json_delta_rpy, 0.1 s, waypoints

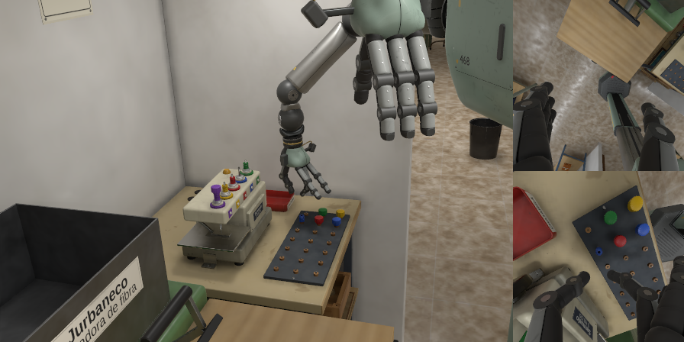R 362 -587 119, -3 3 -100, -63 77 4, 25, tips 0 -22 145, 23 102 129, 0 21 146, -23 100 132. L 442 300 624, 0 0 -100, 0 -100 0, 126, tips 0 76 145, 23 -74 147, 0 -74 147, -23 -74 147. Base. Camera 678 895 803, -12 -92 -37, -99 16 -7

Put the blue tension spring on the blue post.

{"right": {"position": {"x": -10.7, "y": -2.5, "z": -32.5}, "rotation": {"roll": 0.1, "pitch": 0.0, "yaw": -4.0}, "grip": 0.19, "thumb": {"thumb_x": 0.0, "thumb_y": -0.4, "thumb_z": -0.1}, "index": {"index_x": 0.0, "index_y": -0.1, "index_z": 0.4}, "middle": {"middle_x": 0.0, "middle_y": -0.9, "middle_z": 0.0}, "ring": {"ring_x": 0.0, "ring_y": 3.5, "ring_z": -3.5}}, "left": {"position": {"x": 0.6, "y": 1.0, "z": -0.4}}, "base": {"forward": 0.2, "left": 0.4, "turn_left": 0.0}}
